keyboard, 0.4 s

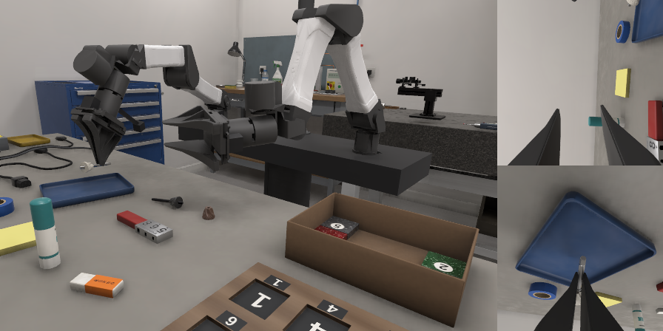R -329 204 726, -22 84 -51, 92 1 -38, 5. L -147 117 619, -91 8 -40, -1 98 21, 42. Camera 1067, 1 28 96, 100 -2 0

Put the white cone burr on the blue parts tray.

R> a2 f5 s1 j1 x5 L> r1
